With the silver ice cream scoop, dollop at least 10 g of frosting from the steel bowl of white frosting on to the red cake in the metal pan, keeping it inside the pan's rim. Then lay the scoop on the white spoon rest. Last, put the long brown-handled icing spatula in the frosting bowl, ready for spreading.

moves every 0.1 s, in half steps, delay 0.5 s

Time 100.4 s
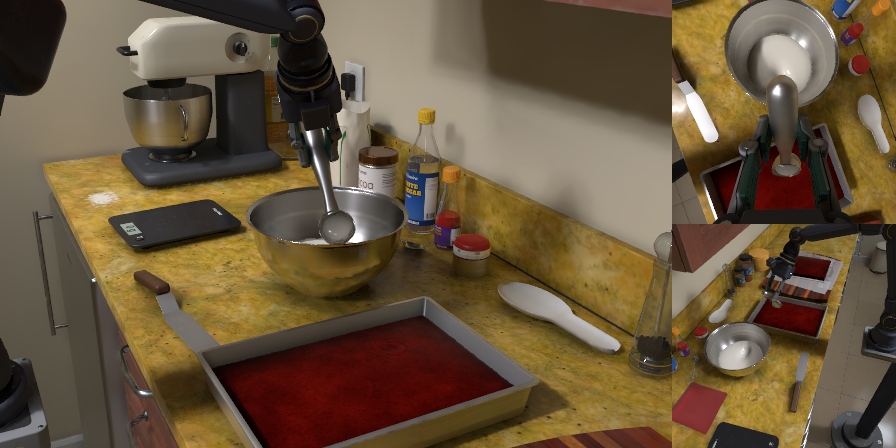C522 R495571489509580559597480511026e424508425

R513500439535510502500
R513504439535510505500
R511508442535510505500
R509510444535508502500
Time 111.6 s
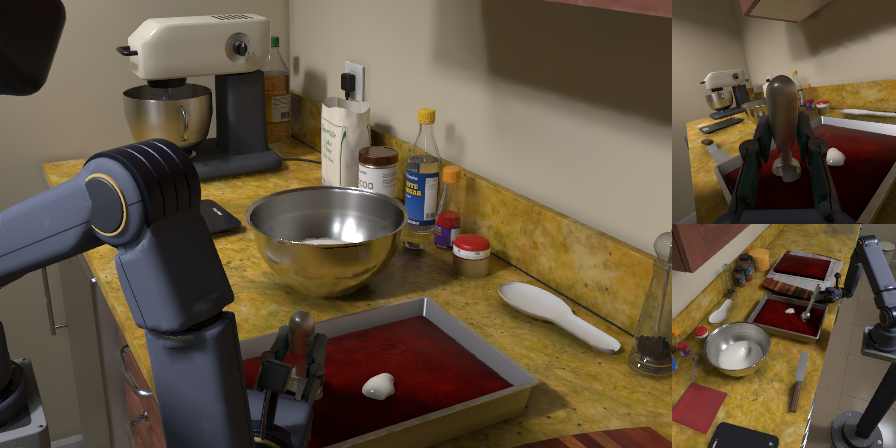C522 R492604426521477595597515482026e464546385

R507494524486500503500
R507494521484502504500
R507494521484502504500
R507494521486500503500
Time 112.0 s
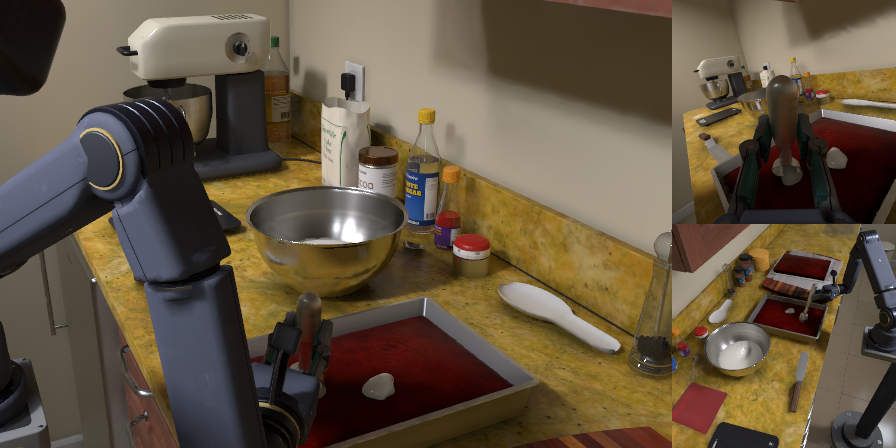C522 R493603431522488597597516480026e462539390

R508494523486500503500
R507496524487500504500
R507498524487500504500
R505500523487500504500
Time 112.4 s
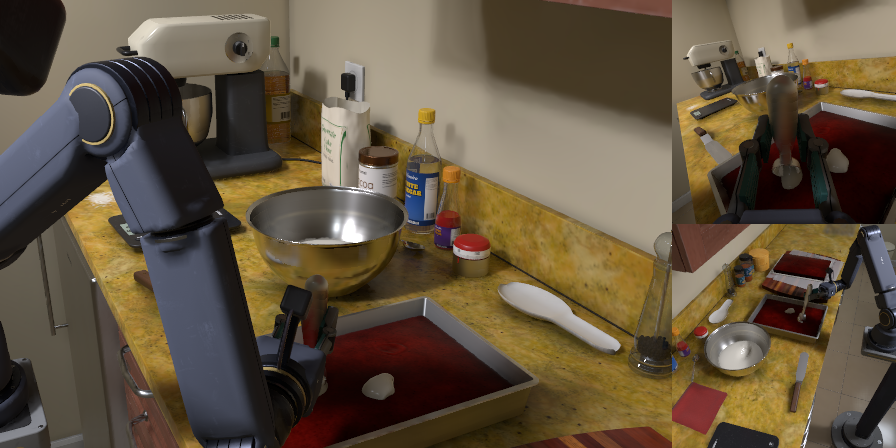C522 R494601435522498597596516478026e460534395

R505500523487500504500
R507500524489500503500
R507500524489500503500
R507500524487500504500
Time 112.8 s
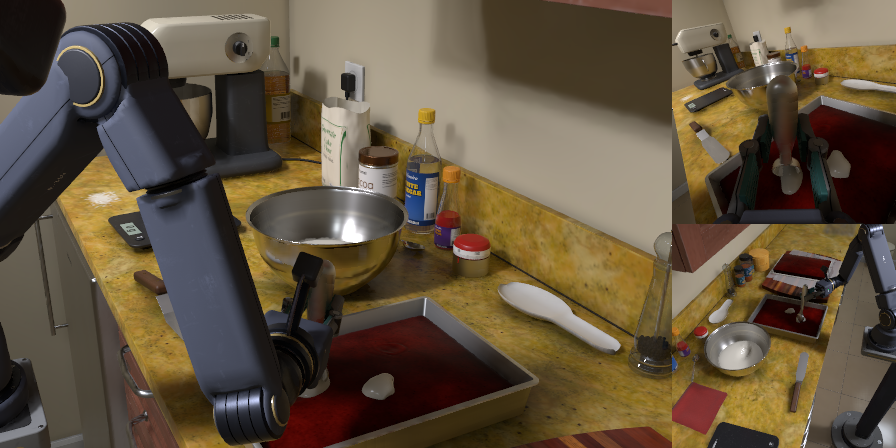C522 R496600441522510597596517477026e455527402

R507500524486500503500
R507500524486500503500
R507500524489502503500
R507500524489500503500
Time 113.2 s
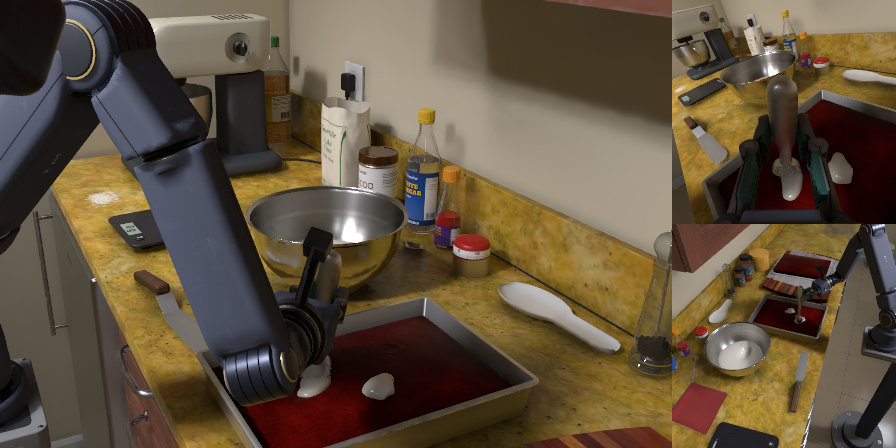C522 R497600445521519596595517475026e453524405

R507500524487500504500
R508500523487500504500
R507498521487500504500
R507492524486500503500
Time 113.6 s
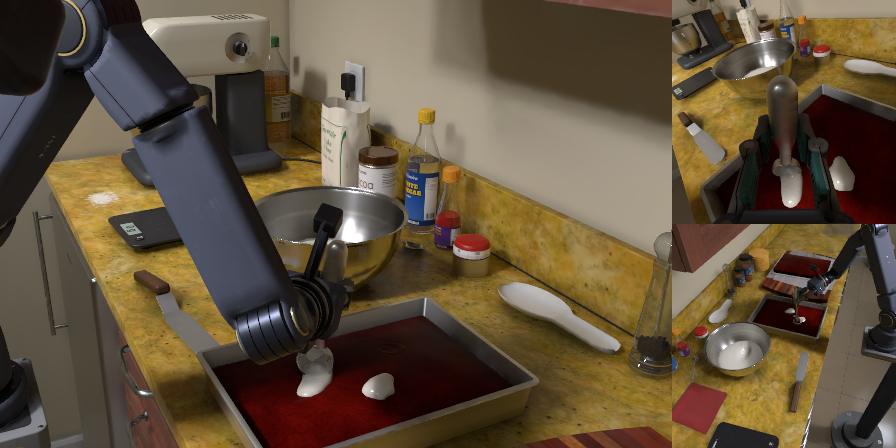C522 R499600451521531593595517473026e449520411

R508482528486500503500
R508474531484500504500
R510470530483502505500
R507474524487502504500
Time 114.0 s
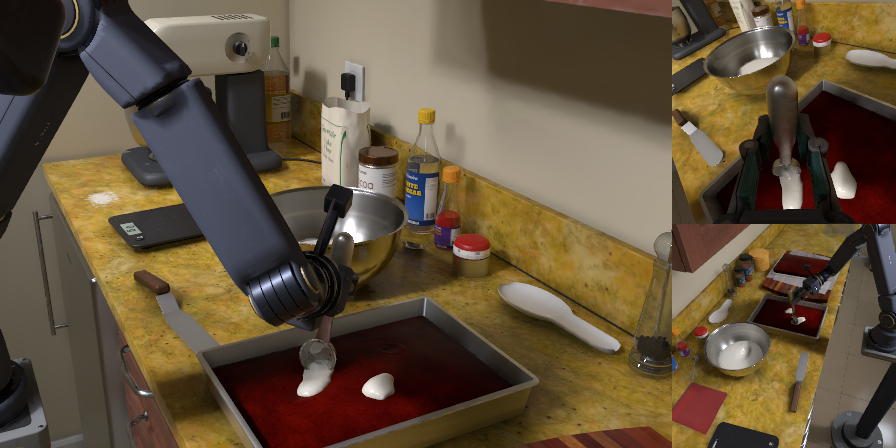C522 R501600456519540590594517472026e446518414

R504480516491500503500
R503490509
R501496501499500499500
hold
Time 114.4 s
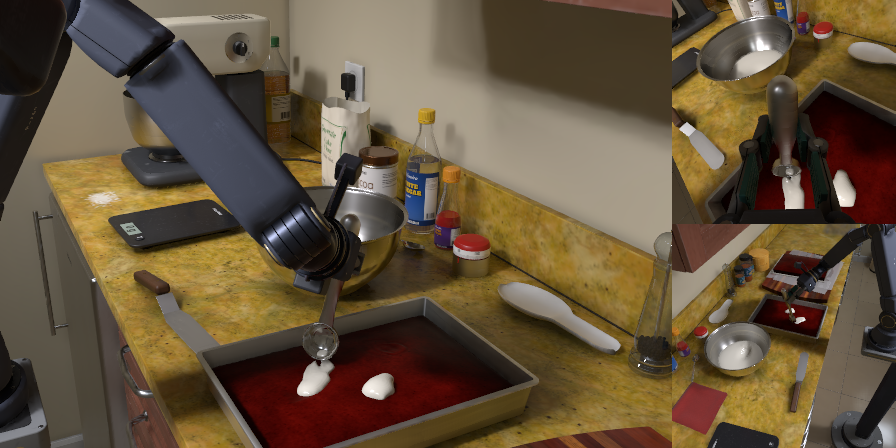C522 R502595462518551584594517470026e440514419

hold
hold
hold
hold
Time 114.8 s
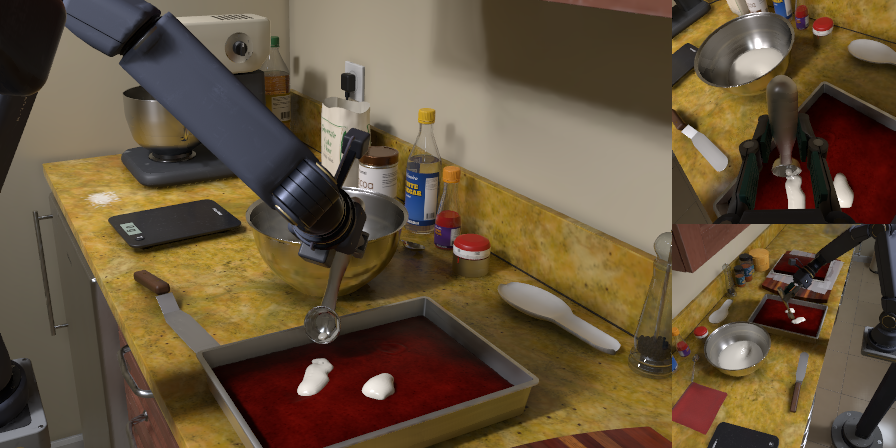C522 R503592465517556581593516468026e436512421

R513496504503506506500
R528494509504512513500
R541494513507518518500
R552496516510524521500
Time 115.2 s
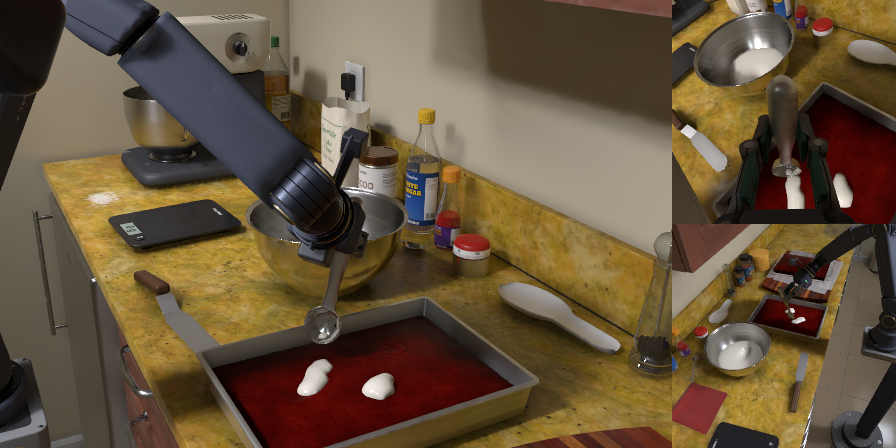C522 R503592465518556581594516468026e436512421

R559498518511526523500
R559504518511528523500
R559508518511528523500
R559510518511528523500
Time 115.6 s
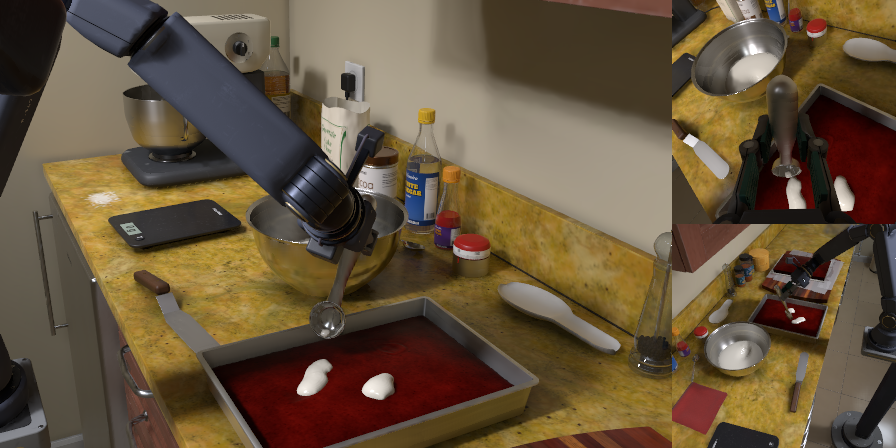C522 R509591467519556581589525461026e439514422

R559514518511528523500
R558516516512528521500
R559516518512528521500
R558518519512526521500
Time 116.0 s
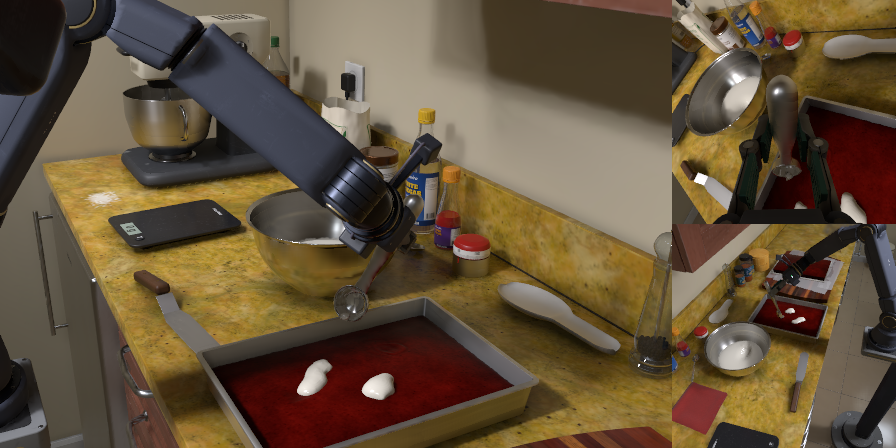C522 R520592471525554581575542449026e445517424

R559520518512528521500
R561520516514528520500
R561522516515528521500
R561522516517528520500
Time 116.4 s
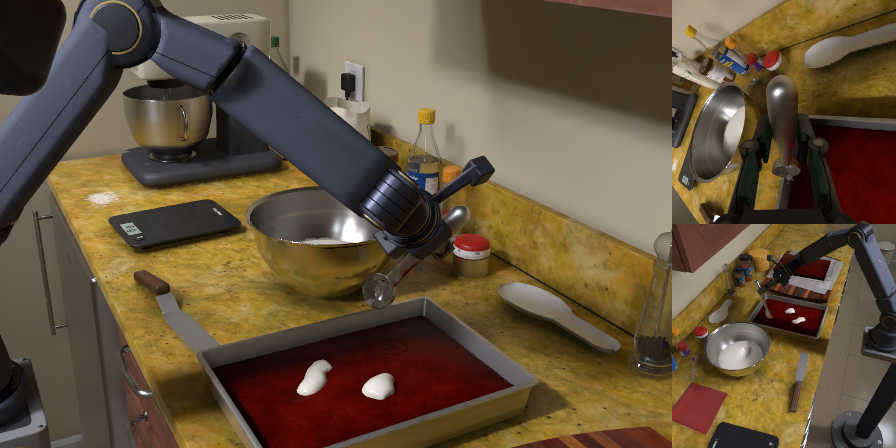C522 R535595475533551579552560439026e455524427

R559524518517528517500
R562526518517528517500
R562528515518528516500
R561530513518528516500
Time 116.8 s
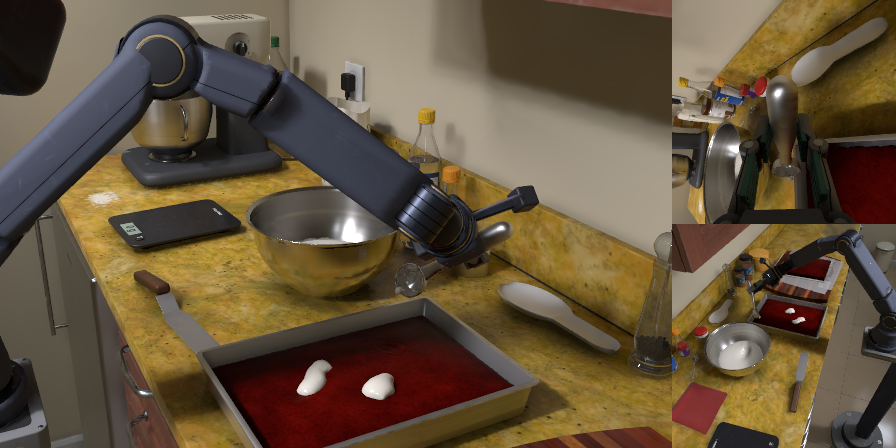C522 R547600479540550577531572438026e460530429

R561532513521530516500
R559536515521530513500
R559538515521528513500
R554538515521526513500
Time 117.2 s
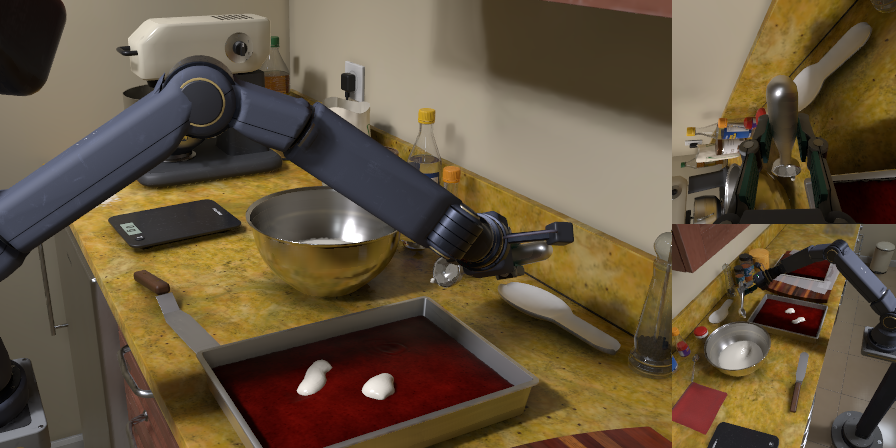C522 R562606483550546574504584445026e470543433

R542532512517522509500
R530524507511516506500
R514512503506510503500
R504502501501504501500
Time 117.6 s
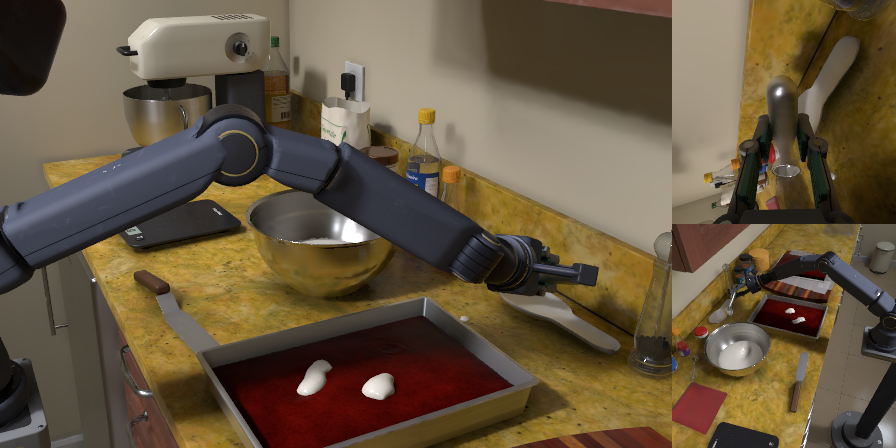C522 R576614487560541569483590460026e476557435

hold
hold
hold
hold
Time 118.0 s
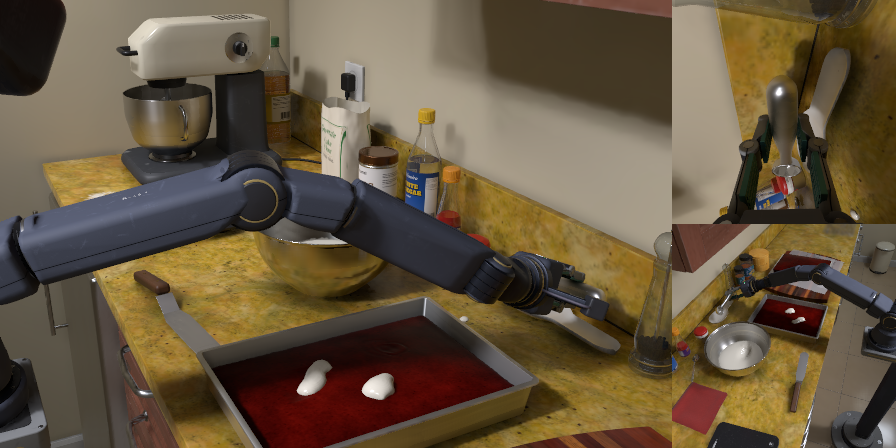C522 R582620489566539565474592471026e479566437

hold
hold
hold
hold
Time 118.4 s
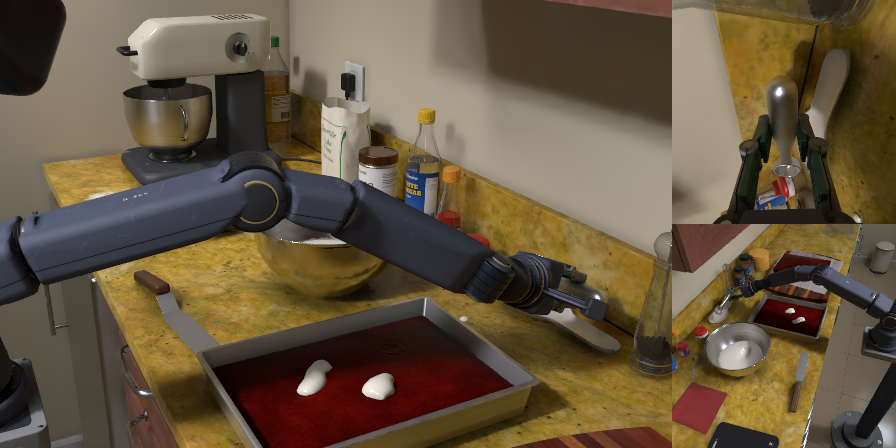C522 R583620489566539564473592472026e479566437

R500502500
R504512501
R508524503
R510532504501500499500
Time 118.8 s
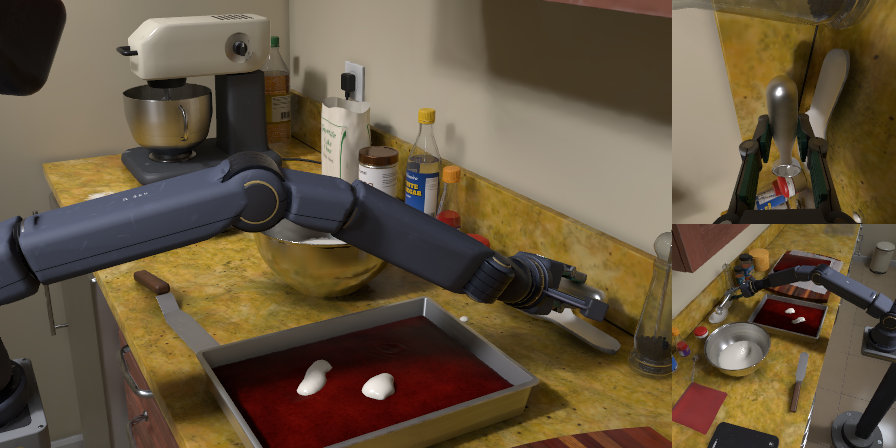C522 R583620489566539564473592472026e479566437

R510536507
R507528504
R504516501500500500510
R503506500500500500508
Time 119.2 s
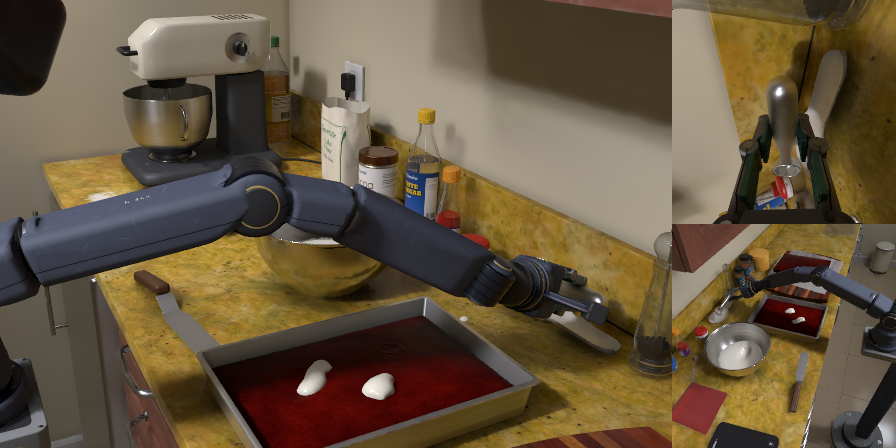C522 R583622489566539564473592471026e479567437

hold
hold
hold
hold
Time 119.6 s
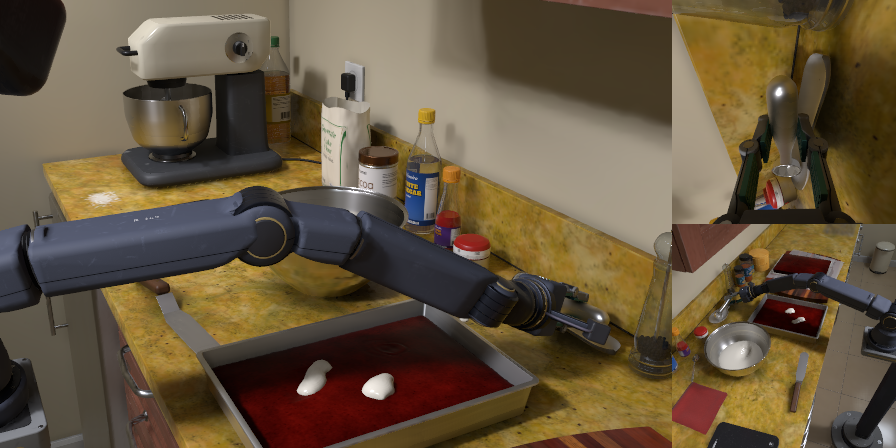C522 R585628490566538564474592472026e481576438

hold
hold
hold
hold
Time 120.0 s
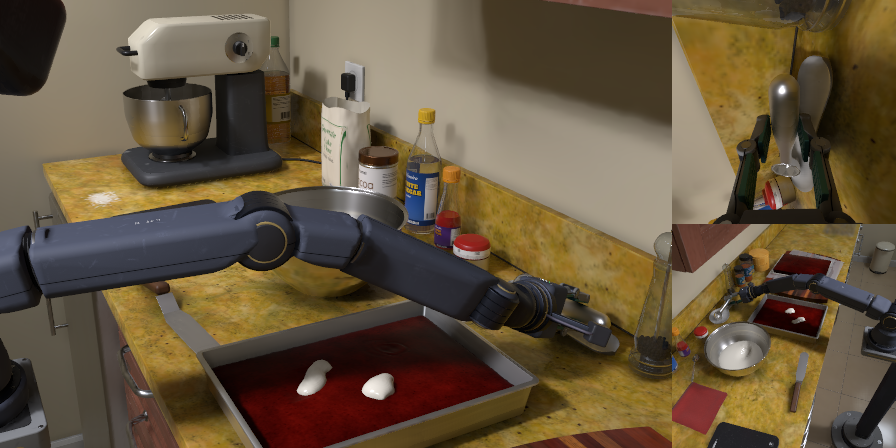C522 R585629490566538564474592472033e481577438

hold
hold
hold
R494494494
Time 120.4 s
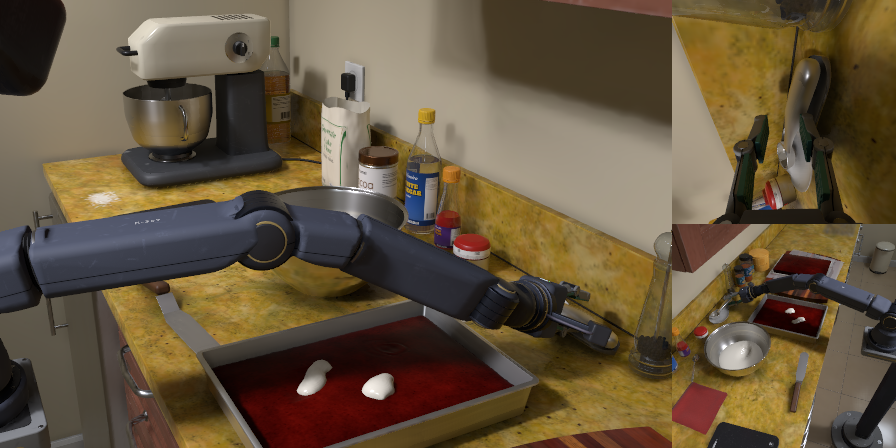C522 R585629490566538564474592472034e481577438

R486488489e496464499
R478478483497498500500
R465472481496494499500
R449470485492484494500
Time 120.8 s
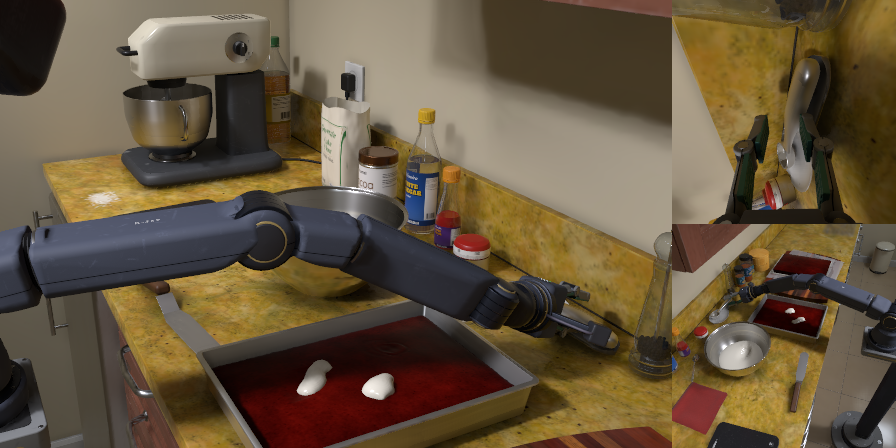C522 R585629490566538564474592472034e481577438

R438472496485476493508
R433474503482472493500
R431474506482468490500
R429476508482468490500
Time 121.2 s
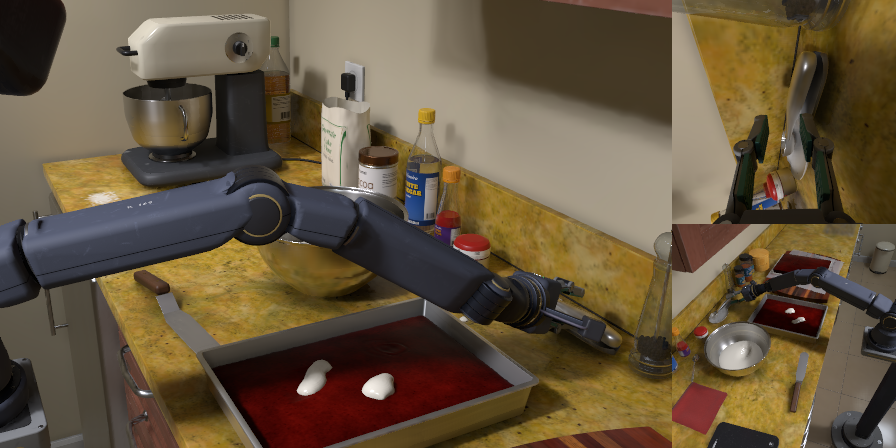C522 R581625487566539565474592470034e480570437

R429478510480468491500
R428478512480468491500
R428478512480468491500
R428480515480468491500
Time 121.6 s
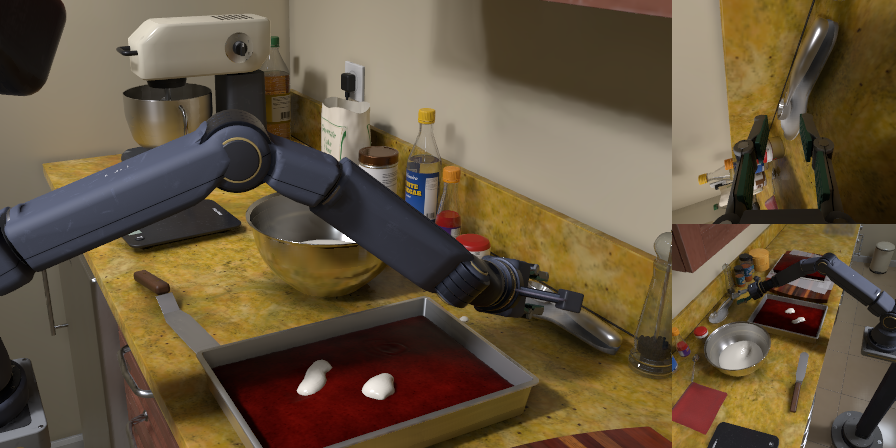C522 R567619486556543571487589457034e475554434

R428480515480468491500
R428480515480468491500
R429482516480468491500
R428484517479466490500
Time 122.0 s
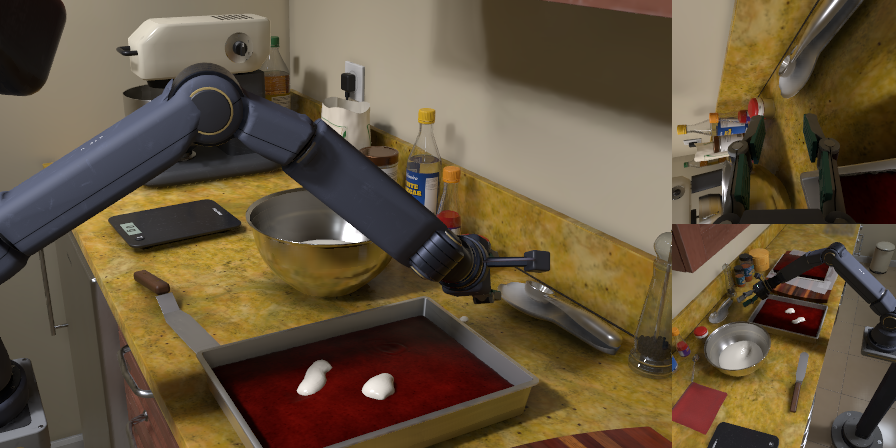C522 R552614488543549576505582443042e469542434

R428484517480468488500
R428484517482468490500
R428484517480468491500
R428486517480468491500
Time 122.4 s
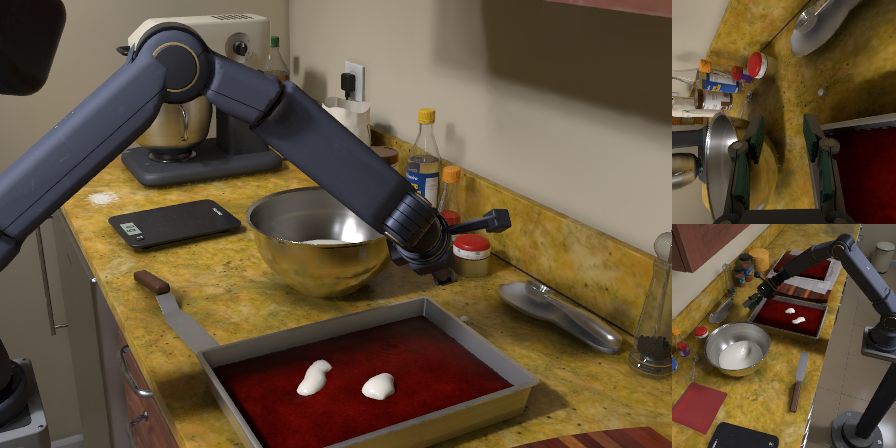C522 R534608492527559576528571435042e459531436

R428488517480468491500
R428488517480468491500
R430488518480468491500
R432492519480468491500
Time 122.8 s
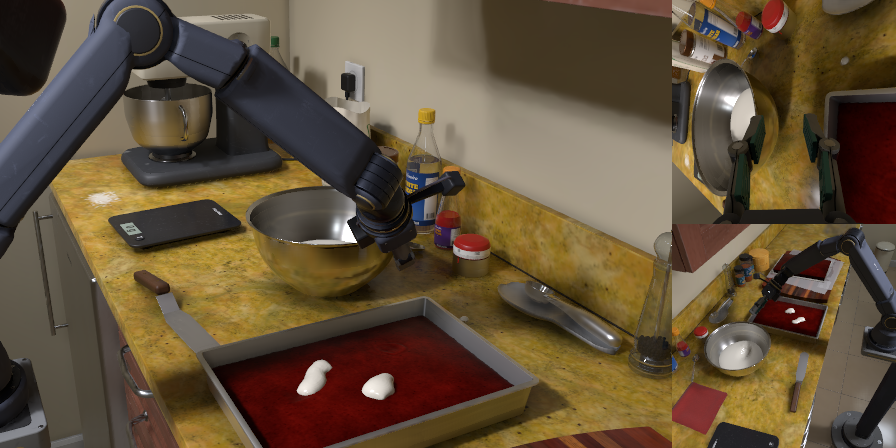C522 R517605495515568572549558435042e450523438

R432494519480470491500
R432496519480470491500
R432496519480470491500
R432500519480468491500
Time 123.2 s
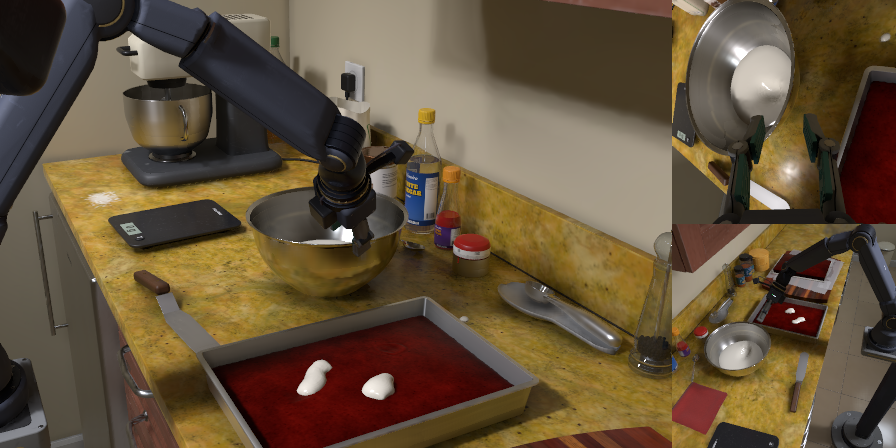C522 R501602499504578563568544442042e441518440

R433502520480468491500
R435504522480470491500
R436506523480470491500
R436510523480470491500
